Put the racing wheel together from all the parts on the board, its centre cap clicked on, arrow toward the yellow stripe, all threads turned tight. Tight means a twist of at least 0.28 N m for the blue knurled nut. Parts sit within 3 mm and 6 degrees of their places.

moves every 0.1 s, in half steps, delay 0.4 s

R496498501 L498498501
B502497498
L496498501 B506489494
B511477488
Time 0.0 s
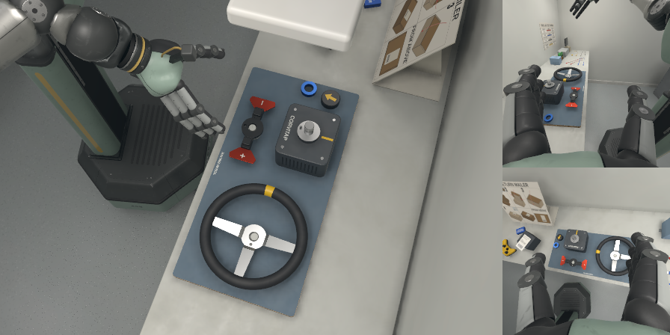C568 R476696362568573500492508401126t500425645i523574647m500574647r477574647e362660331 L495732487472507404404501529126t500576645i523426647m500426647r477426647e443723589

R501504489 B516466482
B520457477
B523450474
B526444471
B527442469
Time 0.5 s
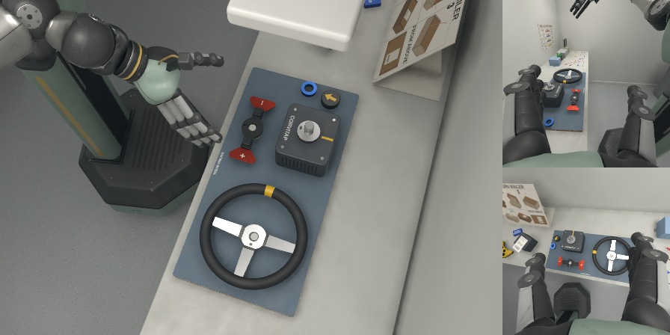C568 R476695355568573498489507401126t500425645i523574647m500574647r477574647e361660326 L498732478469506405405501531126t500576645i523426647m500426647r477426647e447723583

B526443469
B524447471
B523451474
B520458478
B516466482
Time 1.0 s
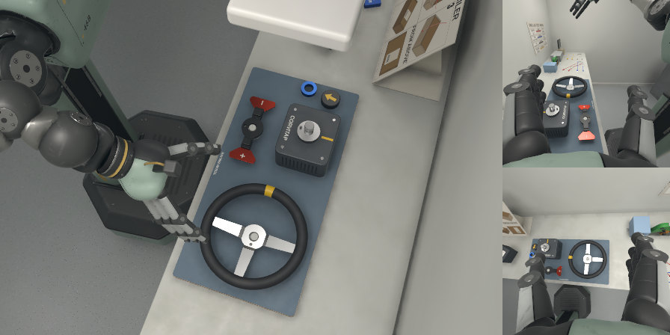C568 R473696311567573491479508403126t500425645i523574647m500574647r477574647e356660298 L508732432459507409409501541126t500576645i523426647m500426647r477426647e467723545

B511477487
B505489493
hold
hold
hold
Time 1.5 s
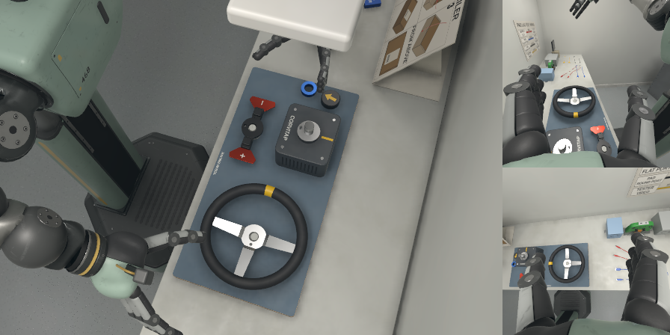C568 R466696277567573486471508405126t500425645i523574647m500574647r477574647e348660273 L512732394451507413413501549126t500576645i523426647m500426647r477426647e482723509

hold
hold
hold
hold
hold
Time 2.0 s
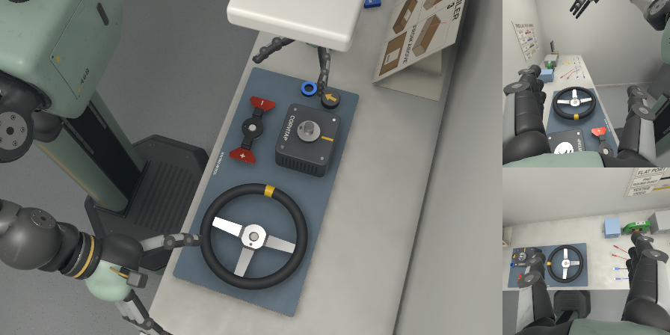C568 R465695277566573485470508405126t500425645i523574647m500574647r477574647e347660271 L512732394451507413413501549126t500576645i523426647m500426647r477426647e483723505

hold
R497500503 L499500504499500498500
R496512501504504501500t500503500i500496500m500496500r500496500 L504506505500500494500t500496500i500504500m500504500r500504500
R494526500509510502500t500507500i500493500m500493500r500493500 L510514512502502483500t500493500i500508500m500508500r500508500
R488550501516516506500t500510500i500491500m500491500r500491500 L518526522505504465500t500490500i500510500m500510500r500510500
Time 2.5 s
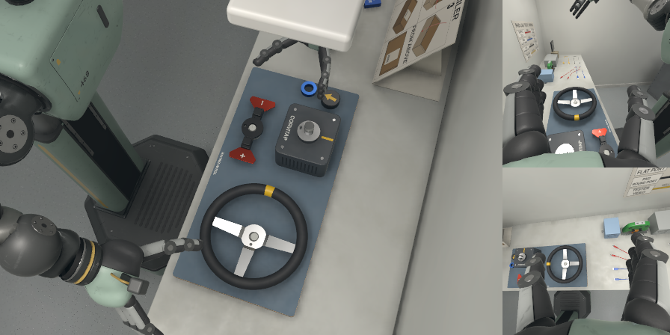C568 R465696276566573485470508405126t500425645i523574647m500574647r477574647e347660271 L512732393451507413413501549126t500576645i523426647m500426647r477426647e483723505

R483570505525524508500t500510500i500490500m500490500r500490500 L527536532507506450500t500489500i500510500m500510500r500510500
R479586508529528507500t500509500i500490500m500490500r500490500 L530544535510512439500t500491500i500510500m500510500r500510500
R480592510529530507500t500507499i500490499m500490499r500490499e503530489 L531548537512516437500t500493500i500509500m500509500r500509500
R480592512529528509500t500506499i500489499m500489499r500489499e501516496 L530548535512520437500t500494500i500504500m500504500r500504500
R480592518527526509500t500506500i500489500m500489500r500489500 L531550537512524437500t500497500i500499500m500499500r500499500
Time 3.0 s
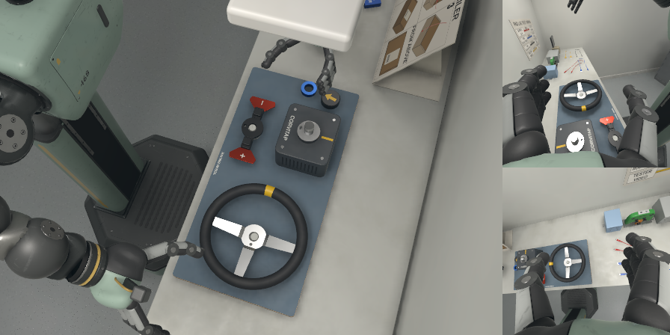C568 R464704276563576486461516409114t500433646i523565647m500565647r477565647e348663269 L515736396451518414416516551114t500567645i523436647m500436647r477436647e485719505

R487592527527522509500t500507500i500495500m500495500r500495500 L530550535514528438500t500498501i500504500m500504500r500504500
R492590531525520510500t500508499i500494500m500494500r500494500 L530550533515530440500t500503499i500501500m500501500r500501500
R494590537524516510500t500509500 L531552531515534442500t500499499i500502500m500502500r500502500
R495588543522512511500t500501500i500498500m500498500r500498500e537574475 L529552531516538446500
R501584548519508509500t500509500i500493500m500493500r500493500 L527552532519540447500t500488500i500506500m500506500r500506500
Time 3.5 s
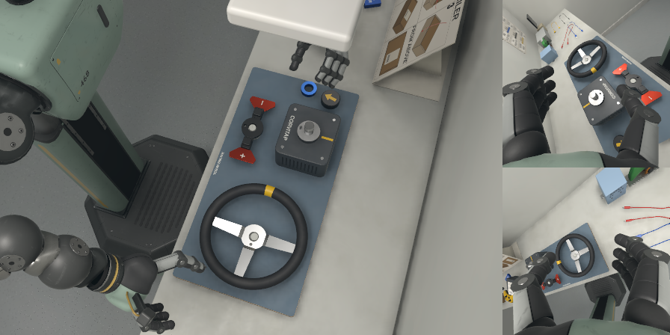C568 R459729280555583493438535429088t500443645i523549646m500549646r477549646e349672266 L525751406458552426447552567097t500558646i523444647m500444647r477444647e490704502

R504582551517506510500t500501500i500499500m500499500r500499500 L527554530519542449500t500499500i500501500m500501500r500501500
R504580551513504511500t500504500e559620490 L524556527520544453500t500497500i500501500m500501500r500501500
R504582553509500510500e555596497 L524558527523546456500t500502500i500498500m500498500r500498500
R506582550505498511500e552568500 L521560523526548460500e516484467
R504586545503498512500e553558504 L518564522527550463500
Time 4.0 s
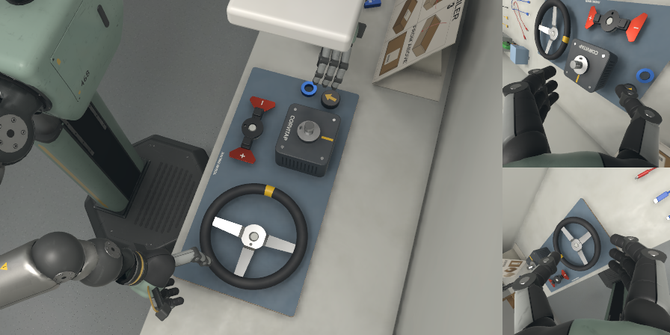C568 R459754292547588505427542446073t500452645i523542646m500542646r477542646e357688260 L534766415470580448503555583087t500554645i523449647m500449647r477449647e494696497

R504588536499496513500e549550503 L514566515528552467500
R502590529497494511500e544552509 L509570510529552469500
R500586516492494510500e541550512 L503572503527546476500
R496580507491496511500e535548513 L499570502524538483500
R496558501491498507500e522536513 L498556501516522489500
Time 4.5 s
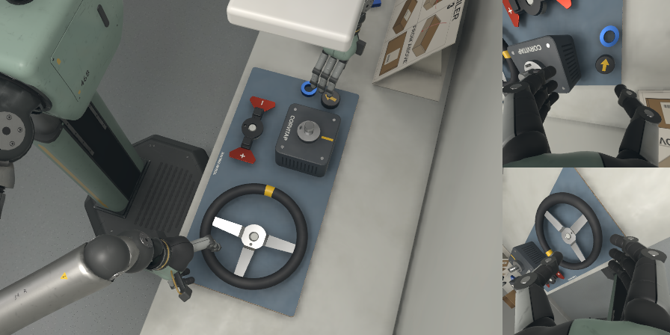C568 R461777305537592511423537449072t500454645i523543646m500543646r477543646e371711259 L540784423487597478558525578090t500555645i523447647m500447647r477447647e498692489

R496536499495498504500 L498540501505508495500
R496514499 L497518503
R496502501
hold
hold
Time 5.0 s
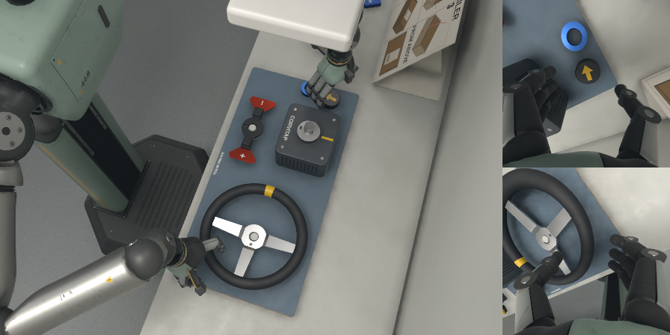C568 R461797307528596507422527444072t500454645i523543646m500543646r477543646e380723262 L542801424500600500583500556090t500555645i523447647m500447647r477447647e502696477

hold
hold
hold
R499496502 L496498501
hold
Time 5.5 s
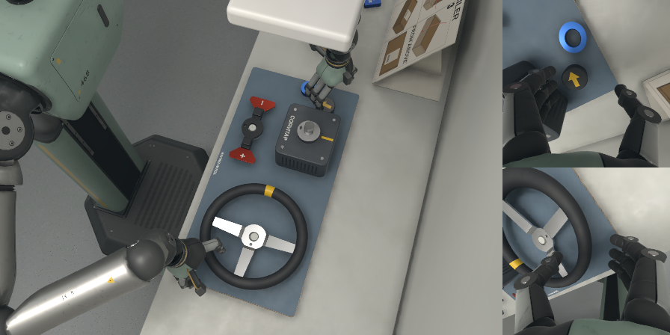C568 R461799307528596507422527443072t500454645i523543646m500543646r477543646e380724262 L542803424500600500583500556090t500555645i523447647m500447647r477447647e502697477

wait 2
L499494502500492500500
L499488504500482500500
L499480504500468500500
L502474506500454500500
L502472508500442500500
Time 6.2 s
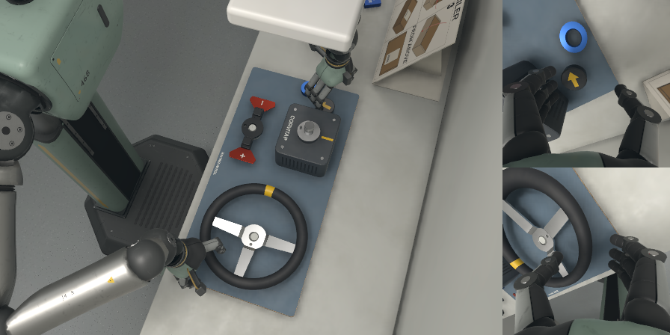C568 R461798307528596507422527443072t500454645i523543646m500543646r477543646e380724262 L542803424500600500583500556090t500555645i523447647m500447647r477447647e502697477

L500470508498436501500
L500470506499438502500e497486503
Re504502501 L500468506501436502500e501474498
L499466502500436500500e501468498
L496472501498438501500e499474496
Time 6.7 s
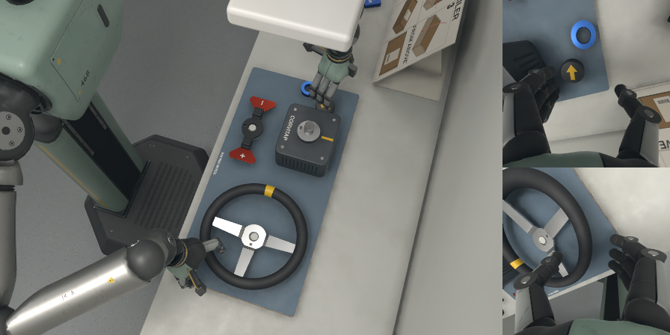C568 R461798307528596507422527443072t500454645i523543646m500543646r477543646e380724262 L542798425500600500559500581090t500555645i523447647m500447647r477447647e501696479

L495488495498436501500
L488506487501436502500e505506488
L488518485501436502500e507504481
L489520484498436501500
L488524487498436501500
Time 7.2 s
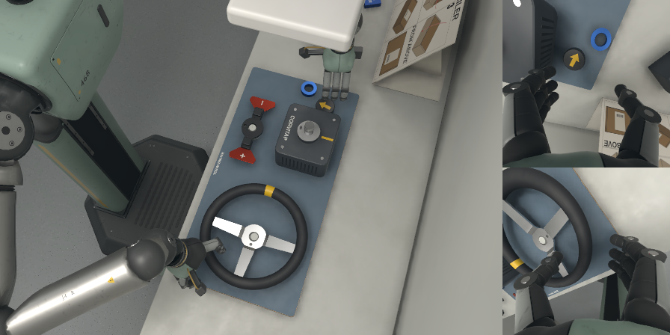C568 R461798307528596507422527443072t500454645i523543646m500543646r477543646e380724262 L542790426500600500503500600090t500555645i523447647m500447647r477447647e501690481

L489526489500436500500
L490524488500436500500
L491526490498438501500
L492526492498440501500e503522489
L494522493500446500500
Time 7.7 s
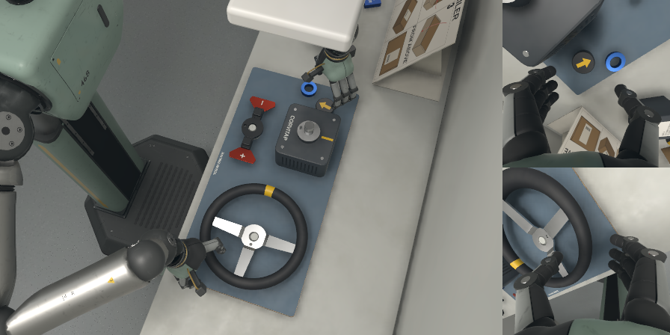C568 R461798307528596507422527443072t500454645i523543646m500543646r477543646e380723262 L540794422500600500445500584090t500555645i523447647m500447647r477447647e501694478

L497516497500462500500
L496512501500476500500
hold
hold
hold
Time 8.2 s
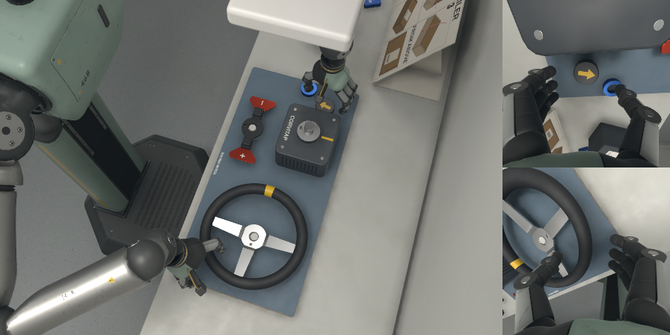C568 R461798307528596507422527443072t500454645i523543646m500543646r477543646e380724262 L538801419500600500409500541090t500555645i523447647m500447647r477447647e502700476

L500512500t500495500i500503500m500503500r500503500
L500528500498498499500t500492500i500506500m500506500r500506500
L498540501t500489500i500509500m500509500r500509500
L498540501500500500500t500491500i500511500m500511500r500511500
L498532501t500493500i500511500m500511500r500511500
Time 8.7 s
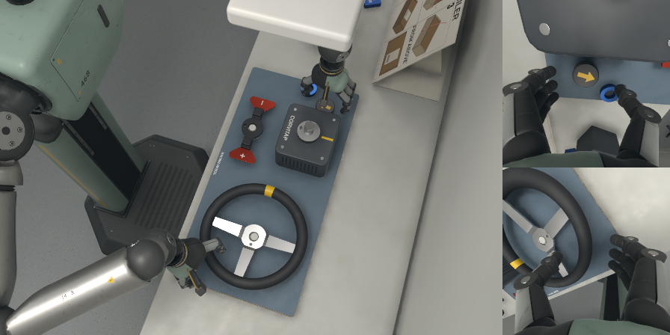C568 R461798307528596507422527443072t500454645i523543646m500543646r477543646e380724262 L538803419500600500405500531090t500555645i523447647m500447647r477447647e502702476

L498522501t500495500i500512500m500512500r500512500
Lt500495500i500512500m500512500r500512500
Lt500493500i500512500m500512500r500512500
L498498501t500491500i500512500m500512500r500512500
Li500506500m500502500r500506500
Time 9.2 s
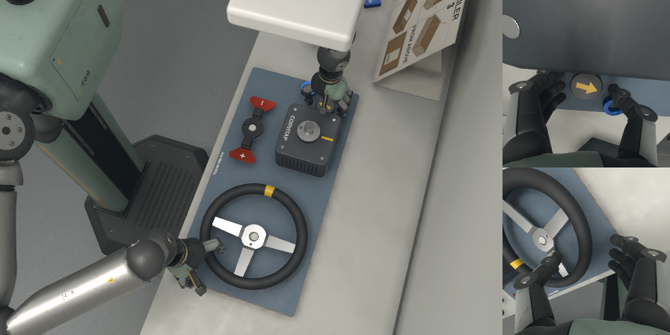C568 R461798307528596507422527443072t500454645i523543646m500543646r477543646e380724262 L538813418500600500405500531065t500543645i523461647m500461647r477461647e502707474

Lt500501499i500505499m500500499r500505499
Lt500491498i500504499m500508498r500504499
Lt500481495i500508497m500514496r500508497
Lt500473492i500511496m500518495r500511496
hold
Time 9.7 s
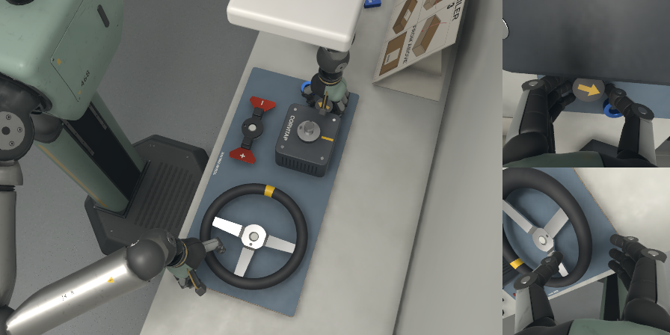C568 R461798307528596507422527443072t500454645i523543646m500543646r477543646e380724262 L538814418500600500405500531050t500538646i523476647m500470648r477476647e502708474

Lt500474493i500511497m500520495r500511497
L499496502
L497486503500506500500
L493472504500512500500
L470464519500524500500
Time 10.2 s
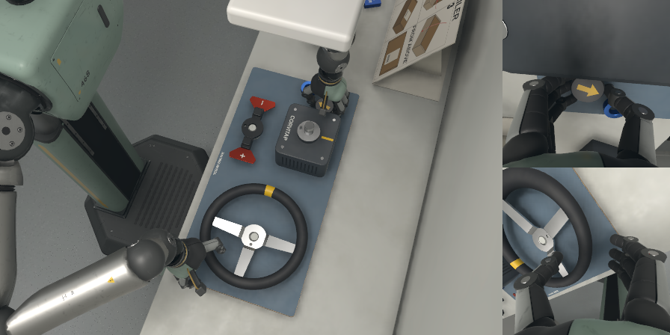C568 R461798307528596507422527443072t500454645i523543646m500543646r477543646e380724262 L538814418500600500405500531047t500535644i523479646m500470647r477479645e502708473

L443466532500536500500e489472551
L421482545500544500500e482476563
L411498552500548500500e477486567
L411510552500548500500
L416516548500544500500
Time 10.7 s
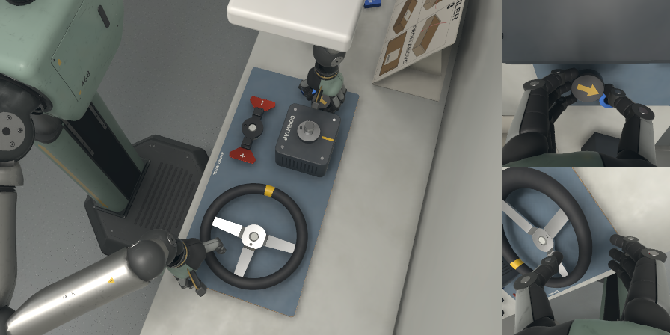C568 R461798307528596507422527443072t500454645i523543646m500543646r477543646e380724262 L534808421500600500410500543047t500535644i523479646m500470647r477480646e501705477

L430520540500538500500
L446524529500530500500
L469524517500520500500
L488520508501510502500
L497510503
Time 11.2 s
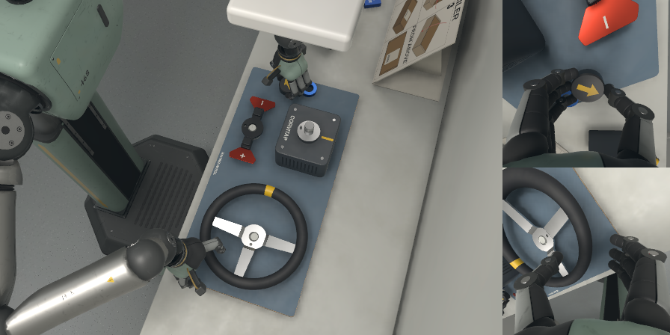C568 R461798307528596507422527443072t500454645i523543646m500543646r477543646e380724262 L511809434500600499436501577047t500535644i523479646m500470647r477480646e495702495

L498502501500500500500
hold
hold
L500500500500500500500t500487498i500506499m500510498r500505499
L500498500t500501500i500501500m500501500r500501500
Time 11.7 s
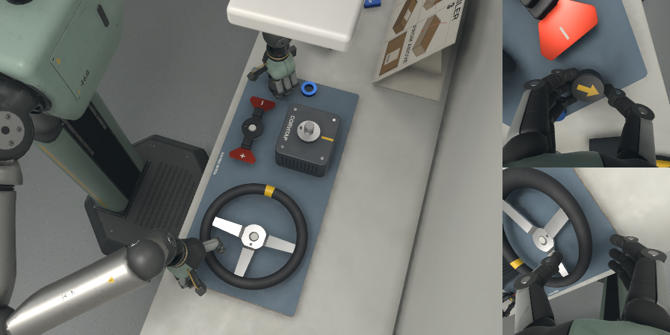C568 R461798307528596507422527443072t500454645i523543646m500543646r477543646e380724262 L506814437499600500447500585047t500535644i523479646m500470647r477480646e492704499

Li500499500m500499500r500499500
L498498501
Lt500499500i500499500m500499500r500499500
L498496501500502500500t500500499i500498500m500499500r500498500
L499490502500508500500t500504500i500494500m500495500r500494500
L497482505502518499500t500509500i500485500m500491500r500485500
L496468507502536499500t500511500i500481500m500490499r500480500e501476504
L494454510500552500500t500512500i500482500m500489499r500482500e497464511
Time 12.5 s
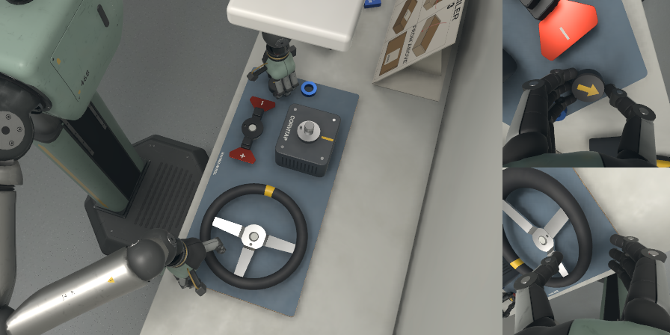C568 R461798307528596507422527443072t500454645i523543646m500543646r477543646e380724262 L506814437500600499447500585052t500538645i523478646m500469647r477478646e492704499

L492444508500562500500t500511500i500485500m500489499r500485500
L488440503502568499500t500512500i500488500m500489500r500488500
L483444490502570499500t500513500i500488500m500489500r500488500
L480452474500570500500t500509500m500492500
L477466461500568500500t500504500
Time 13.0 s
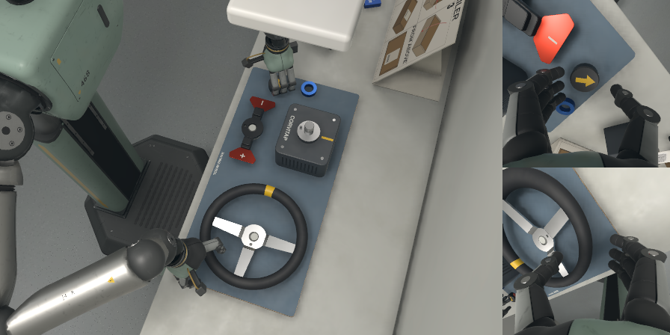C568 R461798307528596507422527443072t500454645i523543646m500543646r477543646e380724262 L505806438499600500476500597076t500550645i523457646m500456646r477457646e491699501

L474478451502570499500t500499500m500498500e527484455
L474488445502570499500e532484441
L474494443500570500500t500498500e529492438
L474500445500570500500e527494439
L475504447500568500500t500499500
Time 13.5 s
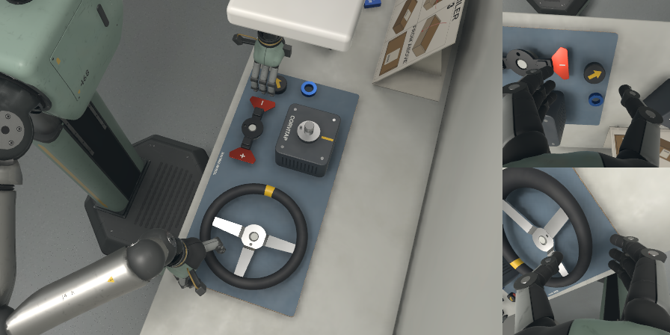C568 R461798307528596507422527443072t500454645i523543646m500543646r477543646e380724262 L500793432500600500541500591100t500562645i523444647m500444646r477444646e492693500

L476506444500570500500
L476508444500570500500
L476508444500570500500
L477512446498568501500
L479518454498564501500e509504443
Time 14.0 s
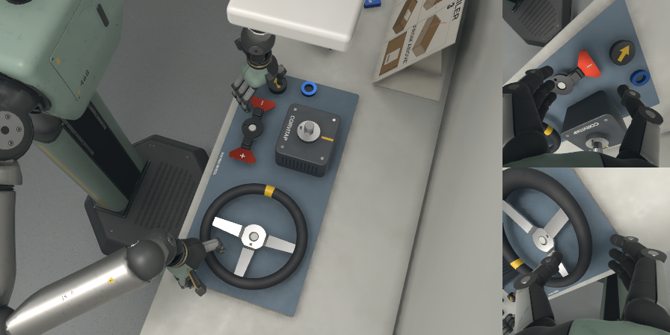C568 R461798307528596507422527443072t500454645i523543646m500543646r477543646e380723262 L494793417499600501588500547098t500559645i523443646m500443646r477443646e500690484

L484524463500560500500e508504446
L490522478500542500500
L494520493500526500500
L498512501
L499502502498502499500
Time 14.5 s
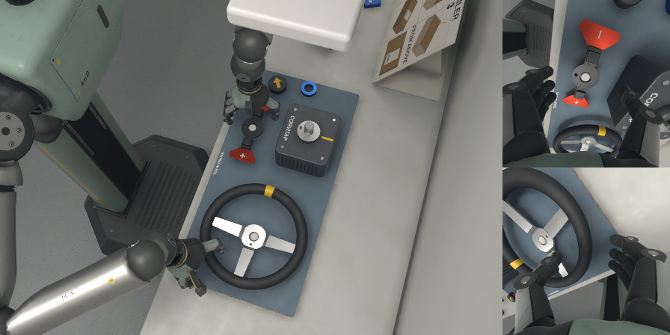C568 R461798307528596507422527443072t500454645i523543646m500543646r477543646e380724262 L488797402499600501599501485098t500559645i523443646m500443646r477443646e504691467

hold
hold
L499500502500500500500
hold
R501504504t500503499i500496500m500496500r500496500 L499506504t500496500i500504500m500504500r500504500
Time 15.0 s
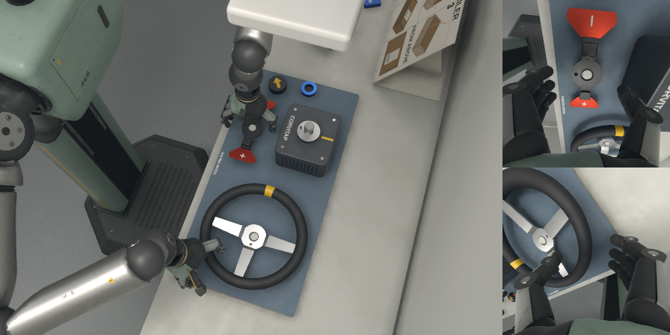C568 R461798307528596507422527443072t500454645i523543646m500543646r477543646e380724262 L488801400499600501595501468098t500559645i523443646m500443646r477443646e504693462

R508516506t500506499i500493500m500493500r500493500 L502518508t500493500i500507500m500508500r500508500
R512528507499500502500t500509500i500490500m500490500r500490500 L505530511t500490500i500510500m500510500r500510500
R512534507t500511500i500489500m500489500r500489500 L505538509t500490500i500511500m500511500r500511500
R512530507t500512500i500488500m500488500r500488500 L502536506t500492500i500512500m500511500r500511500
R505524505t500512500i500488500m500488500r500488500 L499526502t500494500i500512500m500511500r500511500
R501514504t500512500i500488500m500488500r500488500 L497514503t500494500i500512500m500512500r500512500
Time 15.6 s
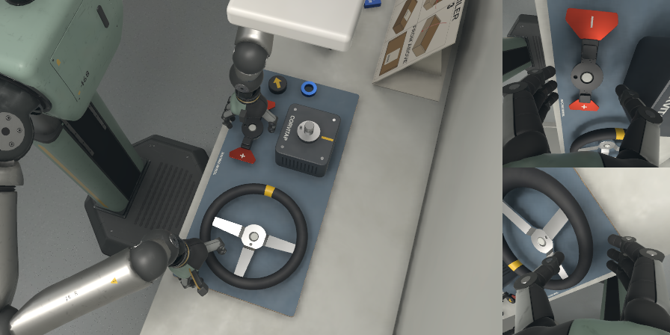C568 R462801308528596507422527443064t500457645i523539646m500539646r477539646e381725262 L488804401499600501595501468089t500555645i523448646m500449646r477449646e504694462

Rt500511500i500495500m500495500r500495500 L497506503t500493500i500511500m500512500r500512500
Rt500505500i500496500m500496500r500496500 Lt500491500i500511500m500499500r500511500
Rt500504500m500501500 Lt500490500i500505500r500505500
Rt500503498i500498499m500497499r500498499 Lt500493500i500505500r500504500
Rt500509496i500495498m500494498r500495498 Lt500492499i500503499m500507499r500504499
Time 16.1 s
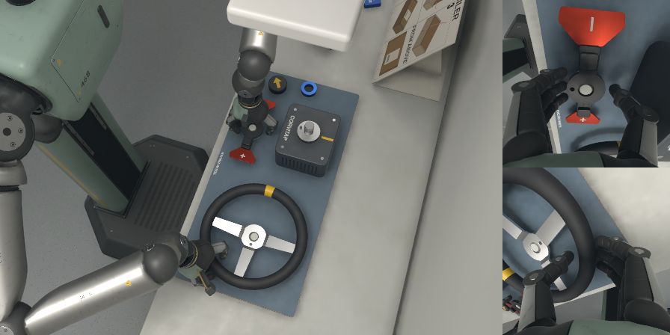C568 R464808309527596507422526443031t500473645i523522646m500522647r477522646e384730265 L488811402499600501595501468063t500545645i523466646m500464647r477465646e504700462

Rt500511496i500494498m500492498r500494498 L498498501t500483496i500508498m500514498r500511497
Rt500512496i500493498m500492498r500494498 Lt500475493i500512496m500517497r500516495
Rt500513495i500493498r500494498 Li500511497r500515496
Rt500514495i500492498m500491497r500493498 Lt500474493i500512497m500518497r500517496
Rt500513495
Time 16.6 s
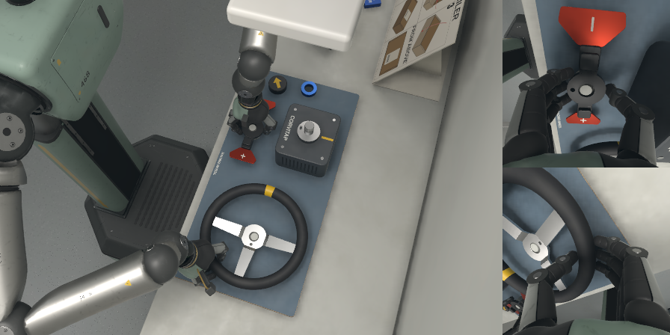C568 R464808309527596506422526443024t500479643i523519646m500521646r477519646e383730265 L488811402499600501595501468056t500538645i523474646m500465646r477471647e504700462

hold
R499496502t500512496i500493498m500491498
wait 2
R496498507500504500500t500511496m500492498r500495499 L499484502
R493498512500510500500i500494499m500493498 L499466502
R487498522500520500500t500510497 L501440502
R483496530499528498500e507510504 L503414503e498442515
R481496536500534500500t500509497i500495498m500493498e522508506 L513400501498500501500e496432516
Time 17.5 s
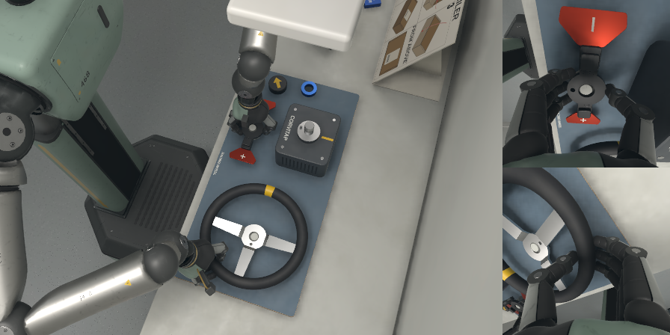C568 R464808309527596506422526443023t500480644i523518646m500520646r477518646e384730265 L488811402499600501595501468054t500537645i523476646m500466647r477472646e504700462

R482498540500536500500t500509497m500494498r500496499e539504506 L527400493e494434514
R485498542500536500500t500508497i500496498e552500507 L554418485
R488498541500538500500i500496499r500497499e563500510 L579436478
R490498540500538500500t500507498m500495499e573496515 L594456472
R493498541500538500500e590482519 L600474470498500501500
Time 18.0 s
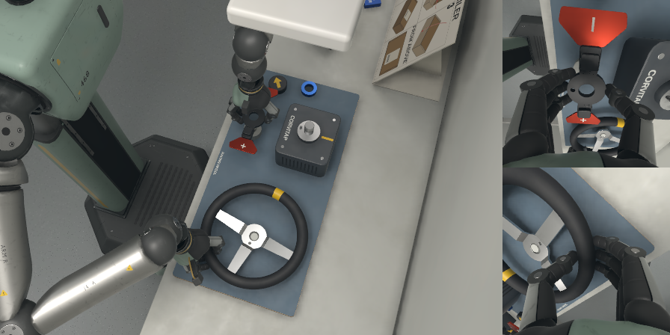C568 R461808315528596500411526463023t500479644i523518646m500520646r477518646e386732266 L491791401499600500595501468054t500537645i523476646m500466647r477472646e504688465

R497498542501538502500e612458521 L596488471
R499498542499538502500t500508498m500494498r500496499e626442528 L584496475
R502498539498538501500e623438539 L558506484
R504498538498538501500e613444550 L529514494
R506496538500536500500t500507498e597452558 L508510500
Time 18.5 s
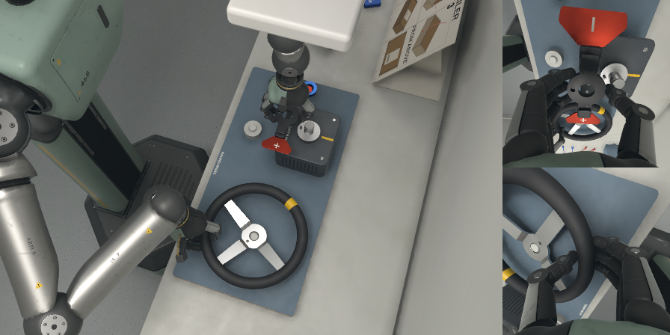C568 R459808326527596491404527496023t500479644i523518646m500520647r477518646e403730268 L514778393498600499595502469054t500537645i523476646m500466647r477472646e503679463

R508496535500532500500t500506498r500497499e580458557
R507498525500524500500i500497499e555468543 L496498501
R505496517500516500500m500495498e533482528
Rt500505498e514492513
R499498504500504500500
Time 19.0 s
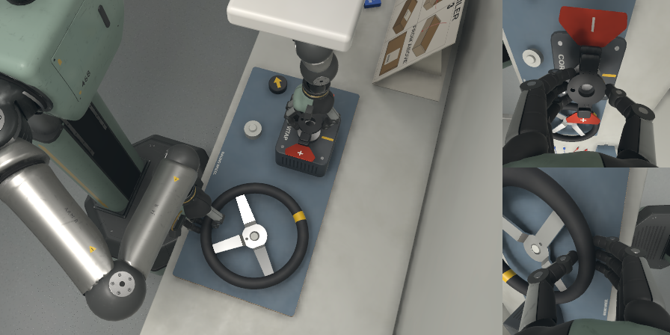C568 R460808335522596482408526528023t500479644i523518646m500520647r477518646e434715279 L525780390498600499595501469054t500537645i523476646m500466647r477472646e503680456

hold
Rt500507498r500496499
Rt500505498m500496499r500497499
R498498501t500502500i500499500m500499500r500499500 L498500501
Rt500499500i500501500m500501500r500501500e504488499 L498504501501500502500
